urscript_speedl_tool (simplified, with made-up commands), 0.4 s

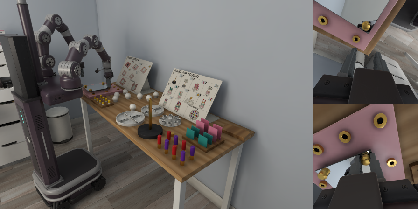R -415 540 1661, -1 100 0, 40 0 -92, 22. L -669 470 1686, 0 100 0, -55 0 -84, 42. Base. Camera 600, 0 40 92, 100 -1 0

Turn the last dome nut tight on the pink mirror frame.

right: speedl(in_tool([0.000, 0.000, 0.000, 0.00, 0.00, 2.23]), a=5)
right: rq_move(255)
left: speedl(in_tool([0.000, 0.000, 0.000, 0.00, 0.00, 0.00]), a=5)
left: rq_move(141)
set_base([0.000, 0.000, 0.000])
